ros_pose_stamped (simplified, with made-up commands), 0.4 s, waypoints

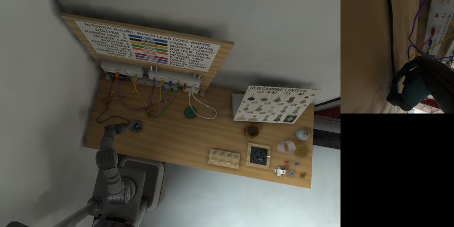R 448 0 3, -21 -67 -71, 95 -31 1, 2, tips 15 27 90, 17 47 91, 5 36 58. Base. Camera 322 -216 1356, 19 2 -98, 18 -98 1
pose: {position: {x: 0.4480, y: 0.0003, z: 0.0027}, orientation: {x: 0.751, y: 0.542, z: -0.304, w: 0.224}}
gripper: {position: 0.0020}
thumb: {thumb_x: 0.0146, thumb_y: 0.0273, thumb_z: 0.0899}
index: {index_x: 0.0166, index_y: 0.0474, index_z: 0.0915}
middle: {middle_x: 0.0050, middle_y: 0.0363, middle_z: 0.0582}
base: {forward: 0.0000, left: 0.0000, turn_left: 0.000}

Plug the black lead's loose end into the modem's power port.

pose: {position: {x: 0.4450, y: 0.0034, z: 0.0174}, orientation: {x: 0.749, y: 0.544, z: -0.306, w: 0.223}}
gripper: {position: 0.0000}
thumb: {thumb_x: 0.0155, thumb_y: 0.0355, thumb_z: 0.0866}
index: {index_x: 0.0176, index_y: 0.0374, index_z: 0.0865}
middle: {middle_x: 0.0050, middle_y: 0.0363, middle_z: 0.0536}
